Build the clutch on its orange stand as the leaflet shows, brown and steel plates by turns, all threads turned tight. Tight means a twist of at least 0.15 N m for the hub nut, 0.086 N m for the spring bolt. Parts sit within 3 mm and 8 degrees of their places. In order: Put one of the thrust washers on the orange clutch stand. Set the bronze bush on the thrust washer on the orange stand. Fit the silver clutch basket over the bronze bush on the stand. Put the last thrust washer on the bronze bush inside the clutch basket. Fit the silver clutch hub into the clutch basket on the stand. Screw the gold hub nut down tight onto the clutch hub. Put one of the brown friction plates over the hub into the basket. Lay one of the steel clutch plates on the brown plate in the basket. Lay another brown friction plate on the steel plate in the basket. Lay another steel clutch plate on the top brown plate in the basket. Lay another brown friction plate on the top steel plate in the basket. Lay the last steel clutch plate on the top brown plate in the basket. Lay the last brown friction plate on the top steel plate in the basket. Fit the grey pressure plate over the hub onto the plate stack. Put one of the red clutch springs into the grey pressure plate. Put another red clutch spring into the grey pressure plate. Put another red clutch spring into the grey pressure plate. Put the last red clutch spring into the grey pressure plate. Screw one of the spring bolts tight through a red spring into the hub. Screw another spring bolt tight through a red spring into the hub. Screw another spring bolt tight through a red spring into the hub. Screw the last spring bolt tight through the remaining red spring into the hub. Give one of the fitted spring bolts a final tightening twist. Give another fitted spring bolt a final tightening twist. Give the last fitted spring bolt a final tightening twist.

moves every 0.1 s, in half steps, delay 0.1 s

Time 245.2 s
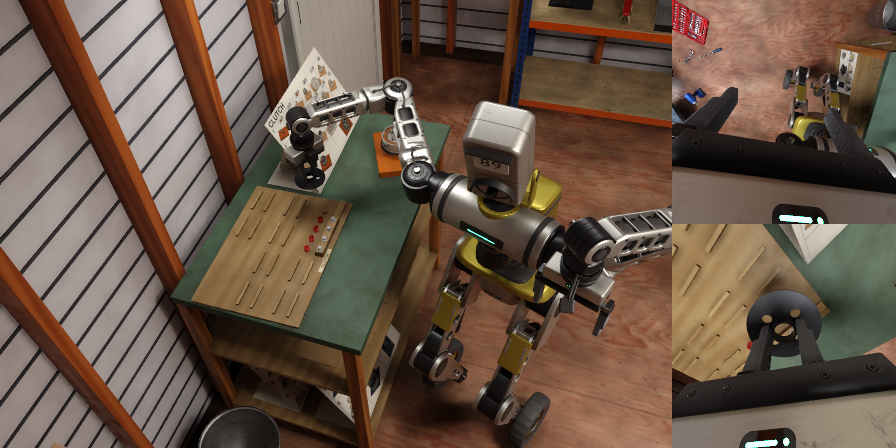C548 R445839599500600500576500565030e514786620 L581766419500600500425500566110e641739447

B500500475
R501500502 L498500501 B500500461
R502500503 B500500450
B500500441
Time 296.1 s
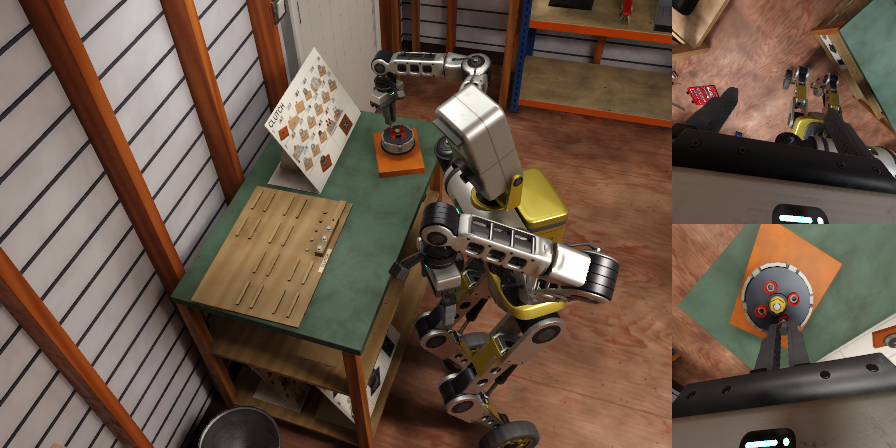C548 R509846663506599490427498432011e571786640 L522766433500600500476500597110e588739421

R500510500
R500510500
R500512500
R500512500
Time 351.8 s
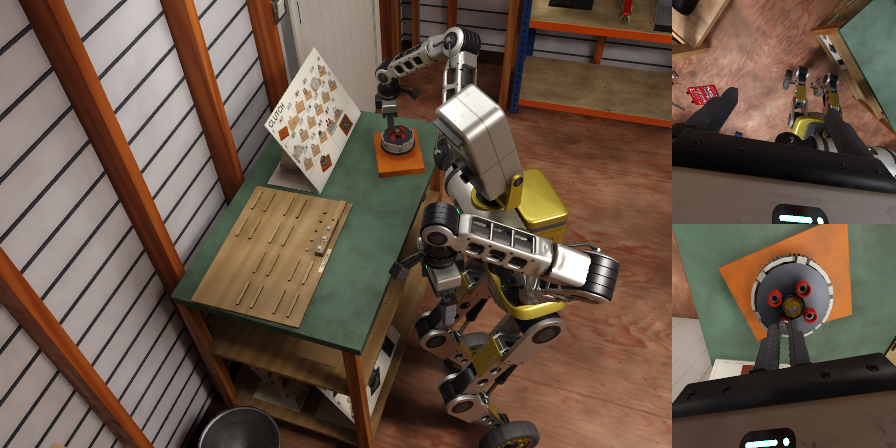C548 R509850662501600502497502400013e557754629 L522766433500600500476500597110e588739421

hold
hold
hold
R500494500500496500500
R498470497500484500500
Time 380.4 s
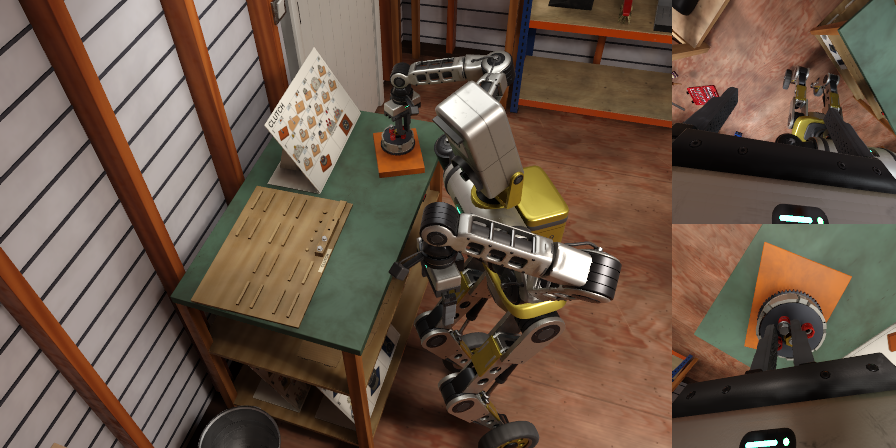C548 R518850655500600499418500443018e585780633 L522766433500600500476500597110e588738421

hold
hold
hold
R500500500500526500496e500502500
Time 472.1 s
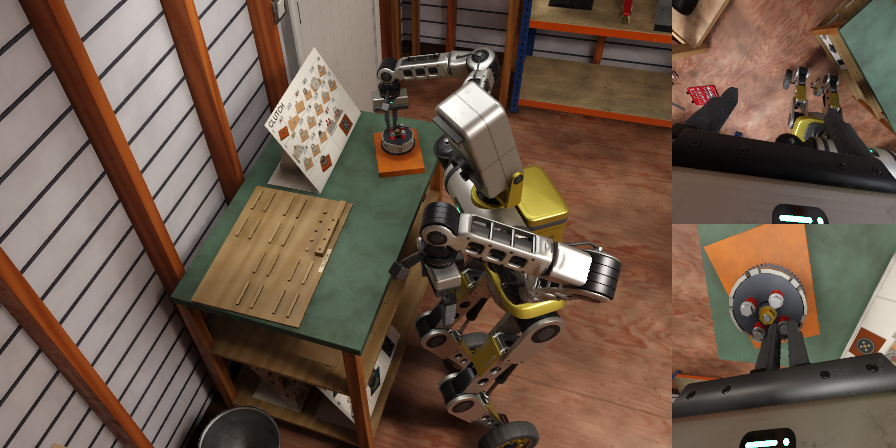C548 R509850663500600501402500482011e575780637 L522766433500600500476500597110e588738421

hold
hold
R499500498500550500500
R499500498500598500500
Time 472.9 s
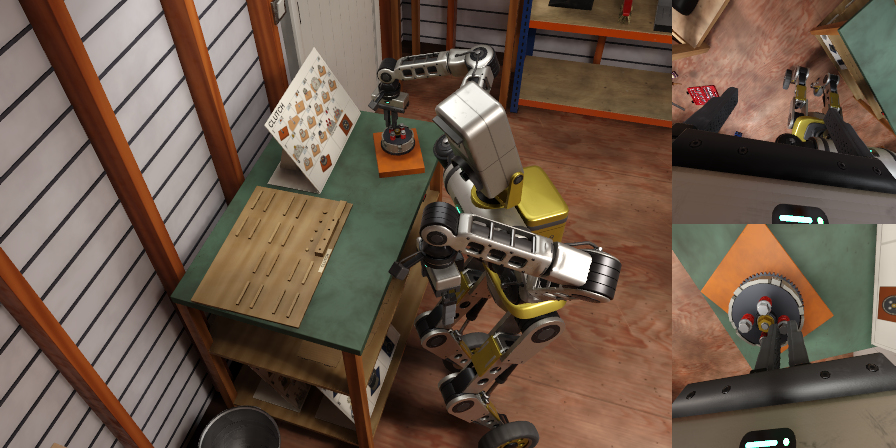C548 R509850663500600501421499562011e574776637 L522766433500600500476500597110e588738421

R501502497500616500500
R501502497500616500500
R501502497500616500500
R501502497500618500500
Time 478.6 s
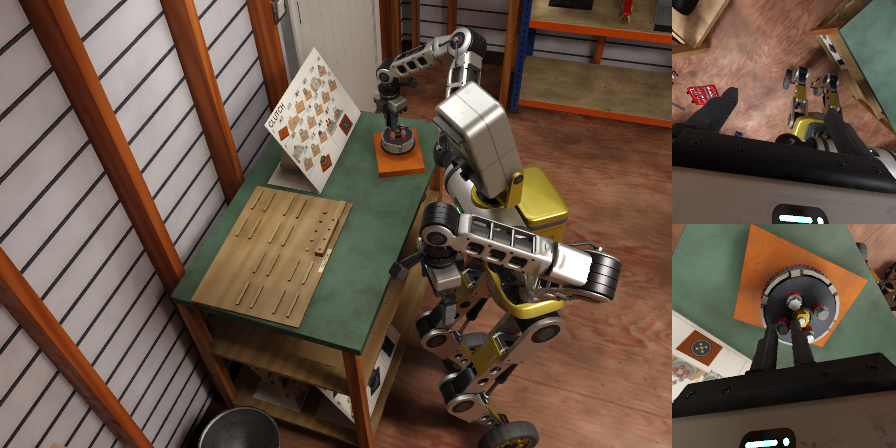C548 R509850662501600500570500429018e563759632 L522766433500600500476500597110e588738421

R500500500500492500500
hold
hold
R500500500500502500482
hold
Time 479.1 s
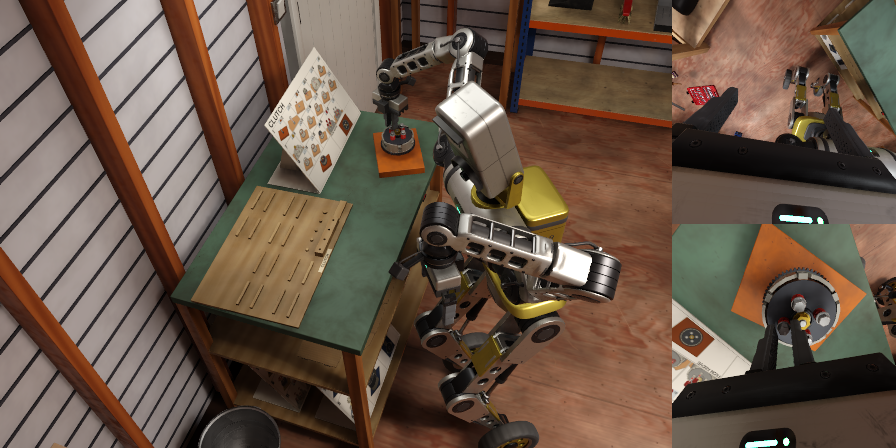C548 R509850662501600500573500431018e563759632 L522766433500600500476500597110e588738421

hold
hold
R500500500500520500500
R500500500500554500500
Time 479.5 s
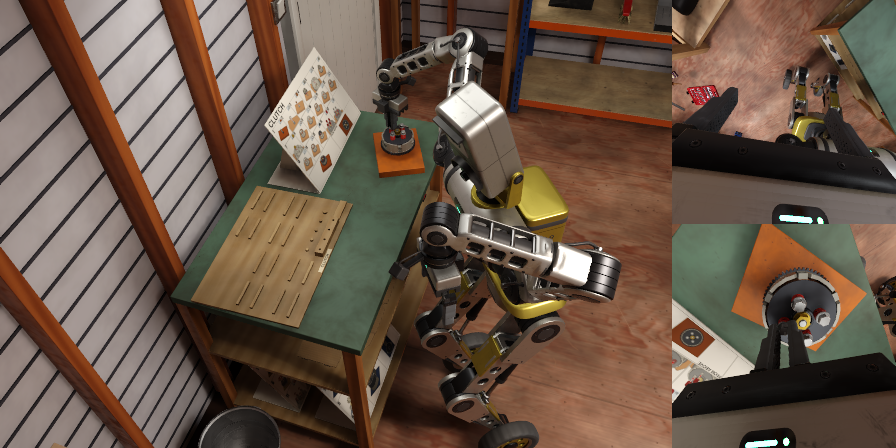C548 R509850662500600500571500430011e563758632 L522766433500600500476500597110e588738421

R500498500500580500500
R500498500500588500500
R500498500500568500500
R500498500500532500500
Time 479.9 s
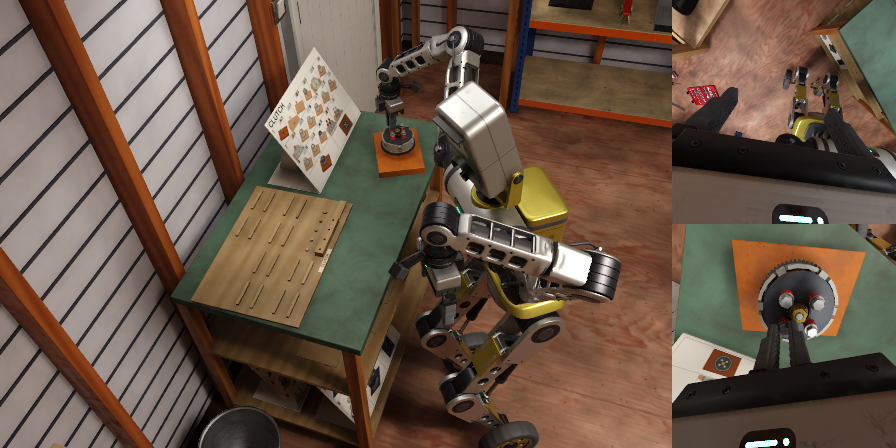C548 R509850662500600500523500403012e559755630 L522766433500600500476500597110e588738421

R500498500500508500500
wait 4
R498496501
hold
hold
R498496501500500500510
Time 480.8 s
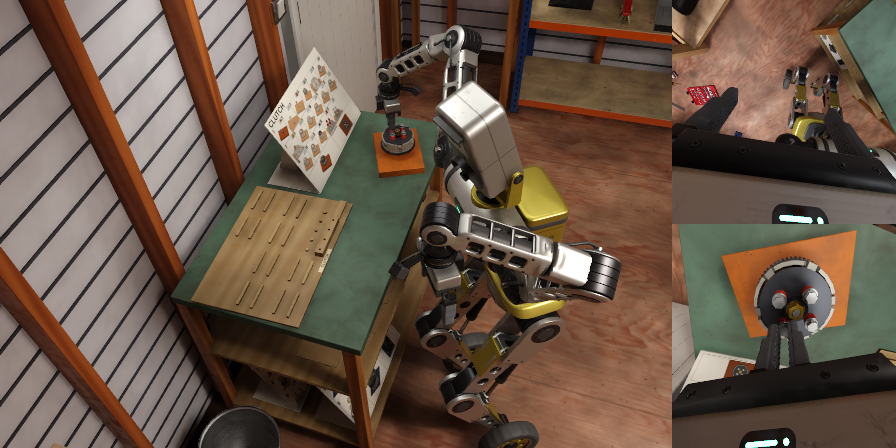C548 R509850662501600500514500401012e558754630 L522766433500600500476500597110e588738421

R498496501500500500507
hold
hold
R502496499498494501500
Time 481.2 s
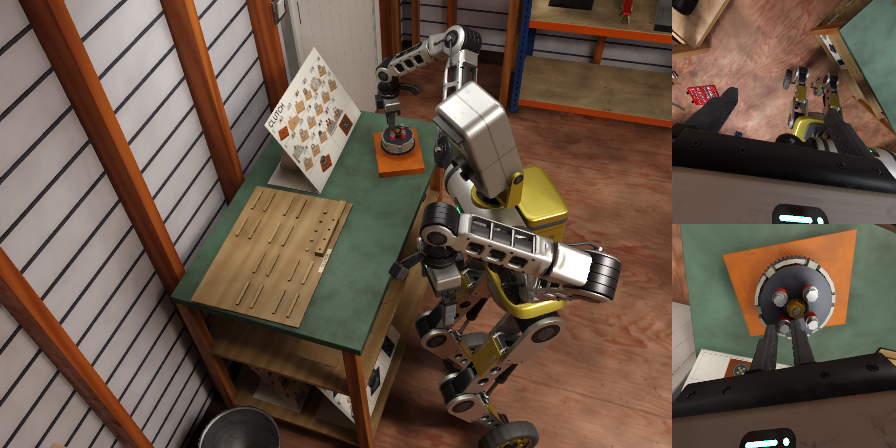C548 R509850663501600500514500401019e558754630 L522766433500600500476500597110e588738421

R501488497500486500500
R499482498500464500500
R499482498500430500500
R501484495500410500500
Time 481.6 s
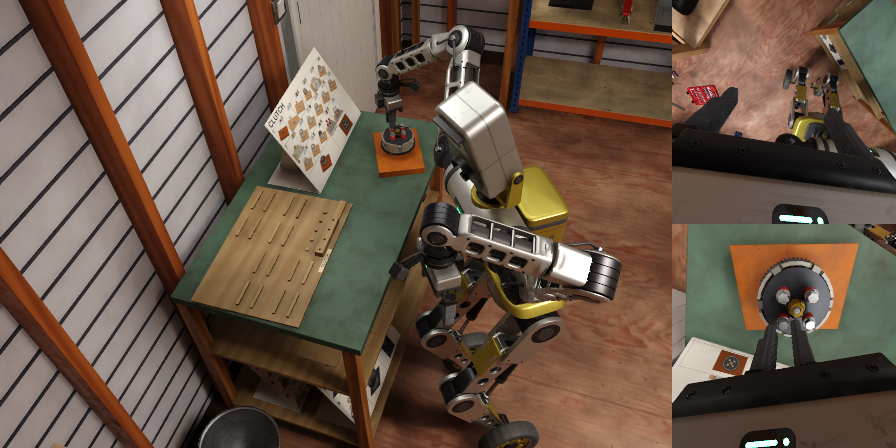C548 R509846662500600500543500410019e562755630 L522766433500600500476500597110e588738421

R502490487500404500500
R502496483500402500500
R501498481500402500500
R500500479500404500500
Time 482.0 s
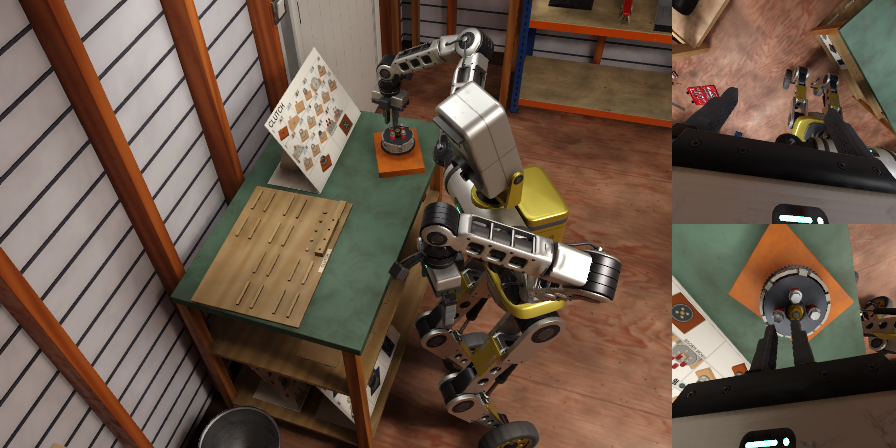C548 R509845659500600501593500463019e568759631 L522766433500600500476500597110e588738421

R501500478499404498500
R501502481499404498500
R500506484498402501500
R502512487498412501500
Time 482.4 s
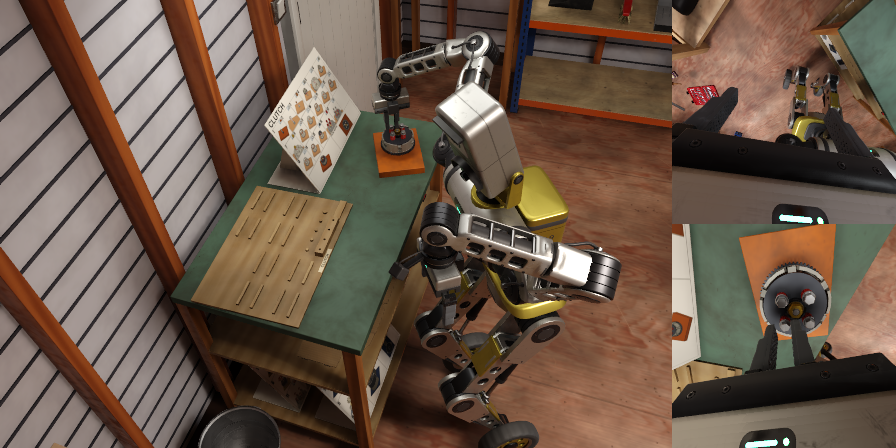C548 R509846655500600500594500535019e573764632 L522766433500600500476500597110e588738421

R500518493500430500500
R501520497500454500500
R499518498500480500500
R500512500
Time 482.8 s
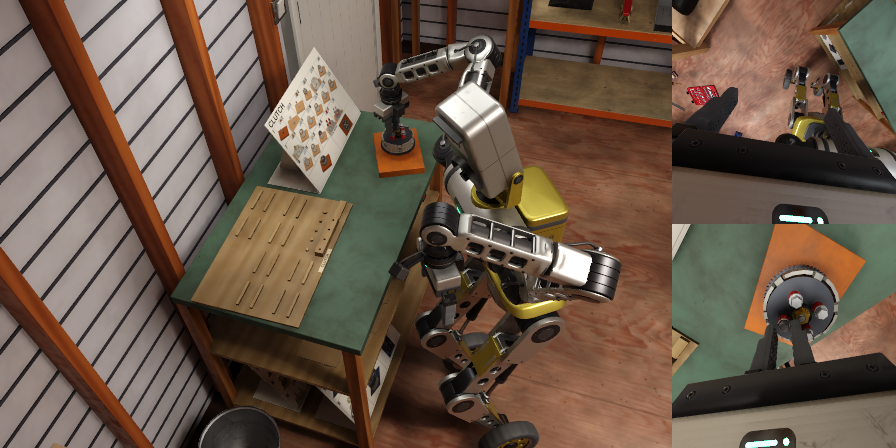C548 R509849654499600500575500567019e573767633 L522766433500600500476500597110e588738421

R500506500499500498500
hold
hold
hold
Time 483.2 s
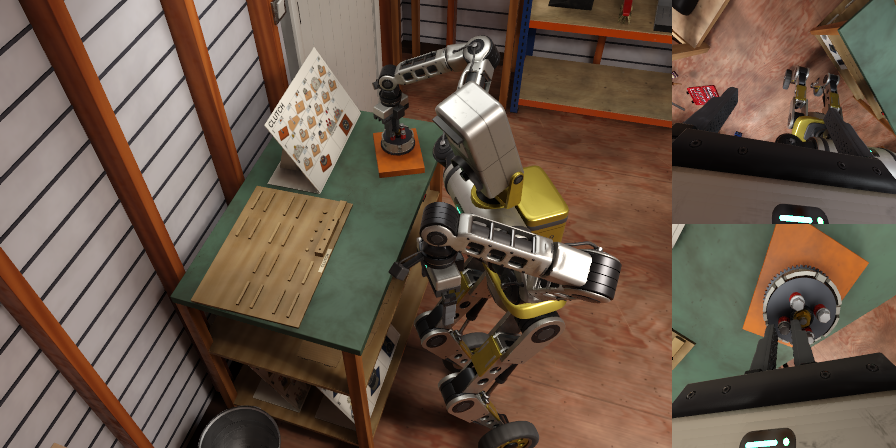C548 R509850654500600500575500567019e573768634 L522766433500600500476500597110e588738421

R500498500500500500482
hold
R500500500
hold
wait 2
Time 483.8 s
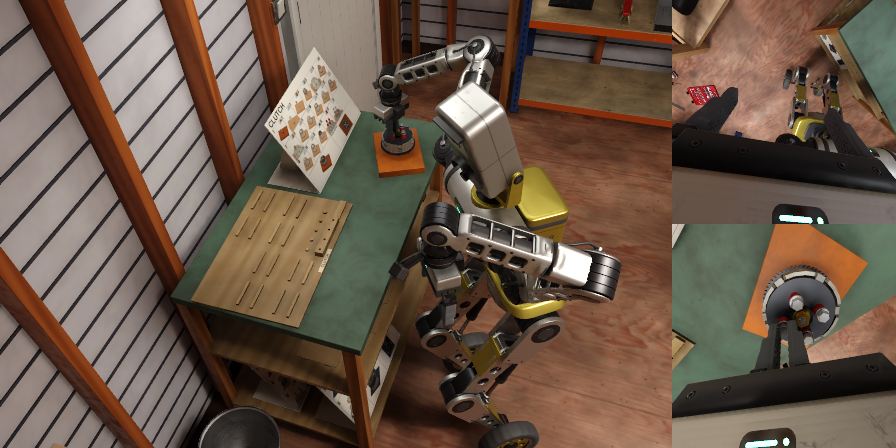C548 R509850654500600500575500567011e573768634 L522766433500600500476500597110e588738421

hold
hold
R499502498
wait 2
R500502500501536502500
R500502500501572502500
R500502500500586500500
R500502500500586500500
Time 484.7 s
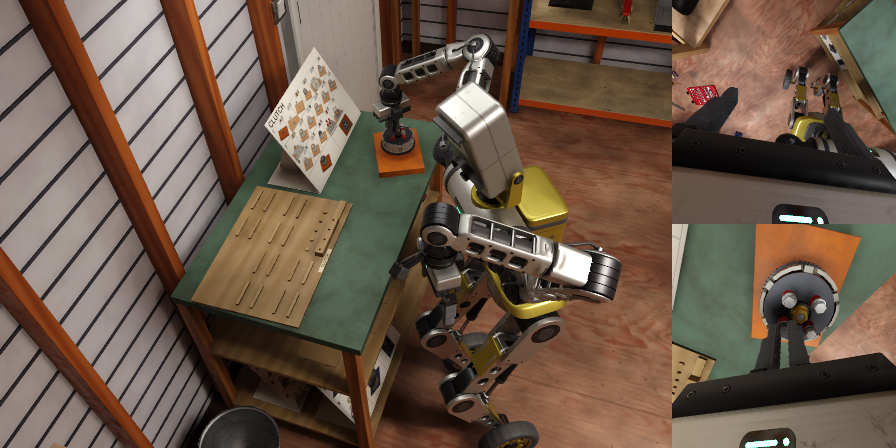C548 R509850654500600500595500530011e571765633 L522766433500600500476500597110e588738421

R500502500500586500500
R500502500500582500500
R500500500500552500500
hold
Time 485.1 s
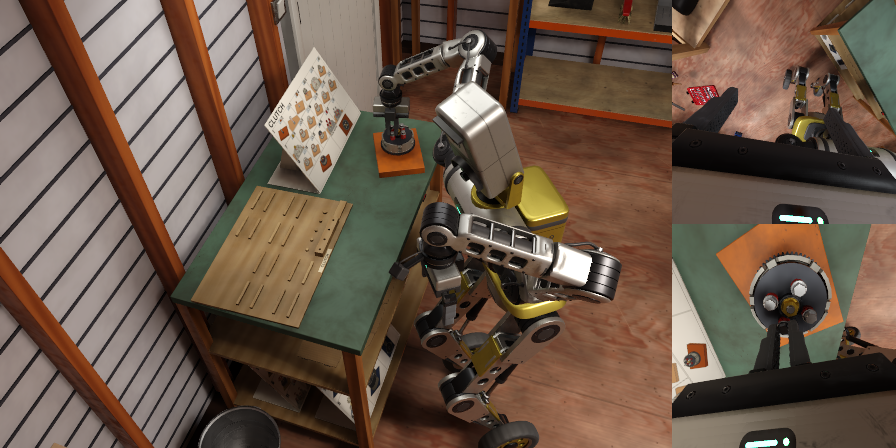C548 R509850654500600500597500477012e569761631 L522766433500600500476500597110e588738421

hold
hold
R500500500500500500510
R500500500500500500506
hold
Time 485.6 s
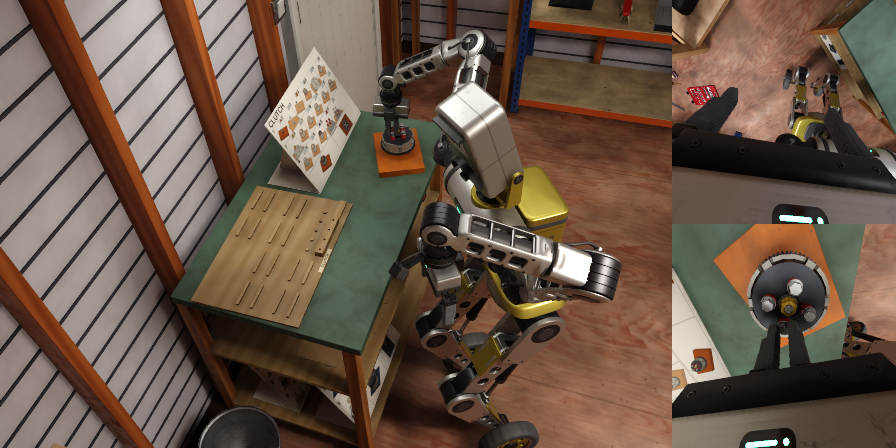C548 R509850654500600500597500476022e569761631 L522766433500600500476500597110e588738421

hold
R500494500500492500500
R500482500500476500500
R505476501500450500500
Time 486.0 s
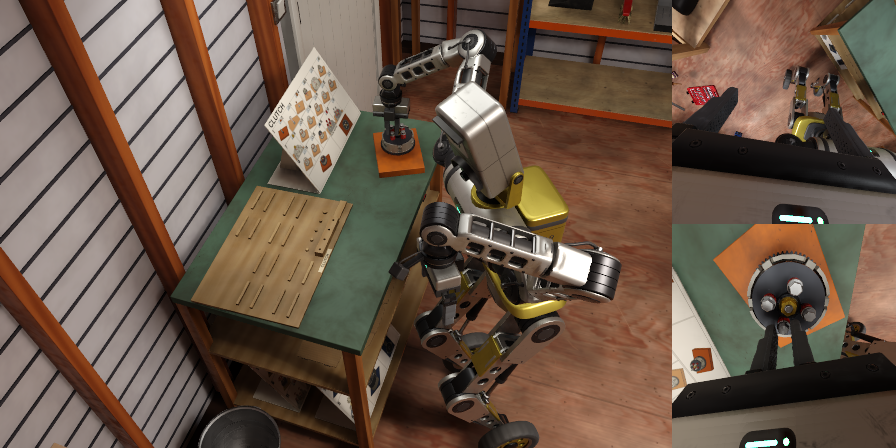C548 R509849654500600500598500481018e570761631 L522766433500600500476500597110e588738421

R517478502500420500500
R528488500500402500500
R535496501500398500500
R531506501499404498500
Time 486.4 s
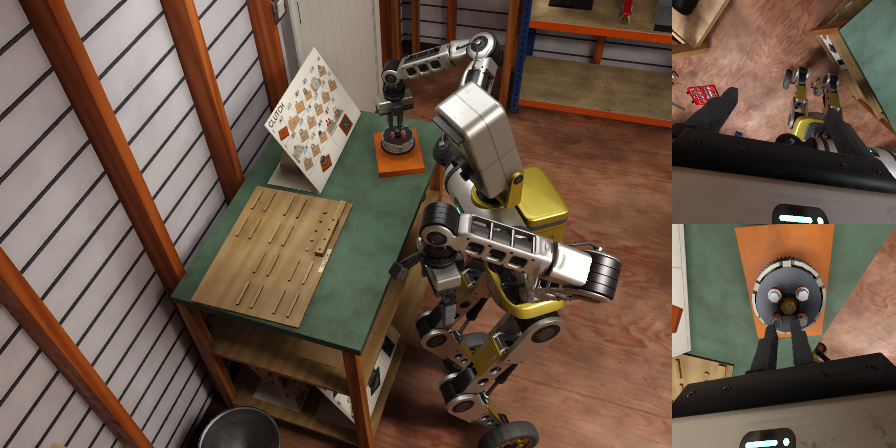C548 R514845654499600500591500541018e578765630 L522766433500600500476500597110e588738421

R521518500499412498500
R512524500500436500500
R505522501500472500500
R500514500500494500500
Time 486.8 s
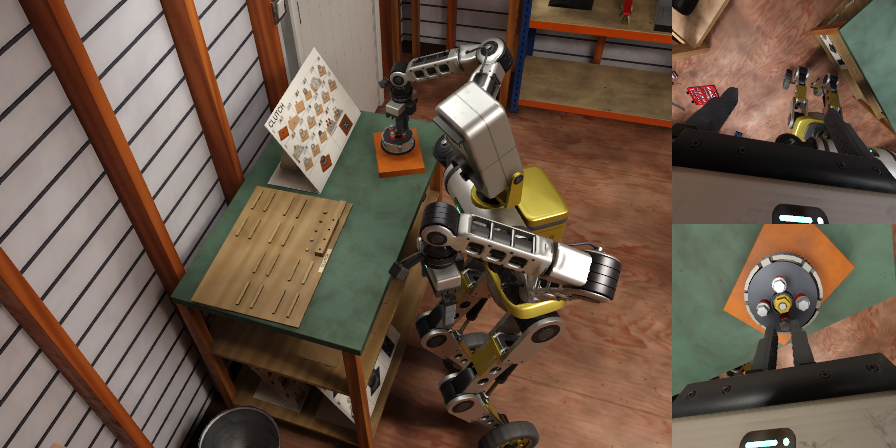C548 R518849654500600500555500583018e581769630 L522766433500600500476500597110e588738421

hold
hold
hold
R500500500500500500482
hold
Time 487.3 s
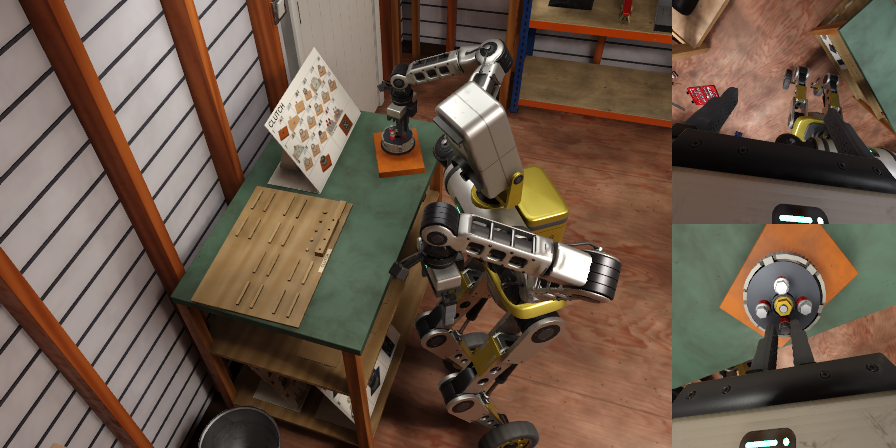C548 R518850654500600500555500584018e581769631 L522766433500600500476500597110e588738421

hold
hold
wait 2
R499500498500546500500
R499500498500592500500
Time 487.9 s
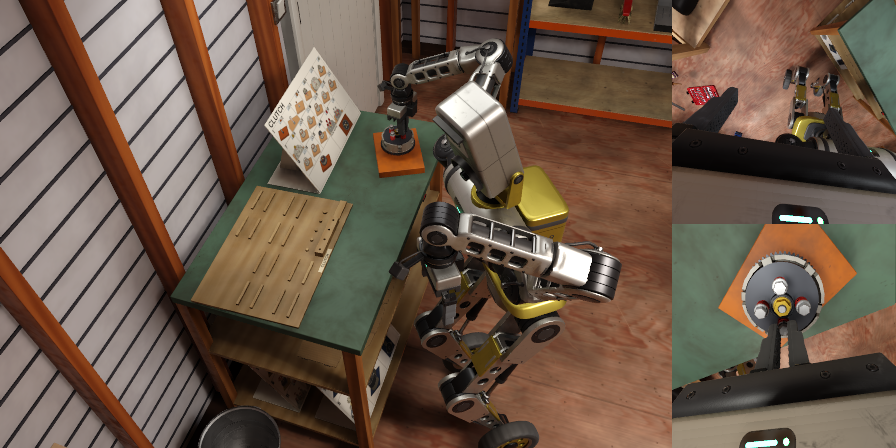C548 R518850654500600500558500581011e580768630 L522766433500600500476500597110e588738421

R499500498500608500500
R499500498500608500500
R499498498500608500500
R499498498500602500500
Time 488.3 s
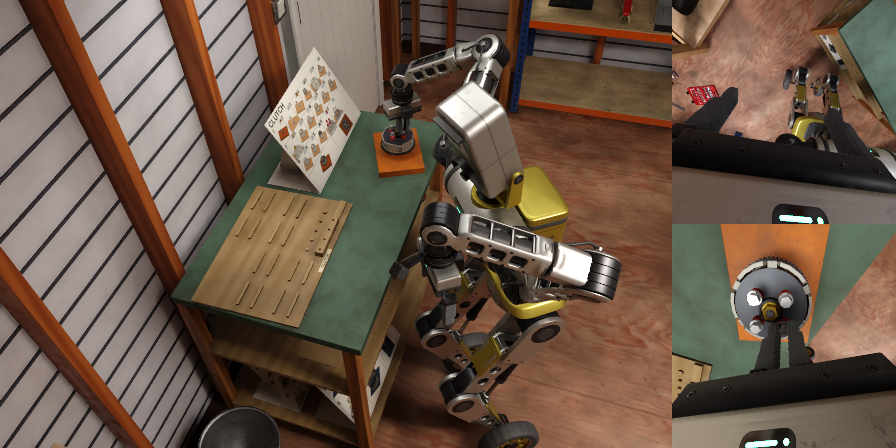C548 R518850654500600500599500515012e577762629 L522766433500600500476500597110e588738421

R498498501500564500500
R498498501501524502500
hold
hold
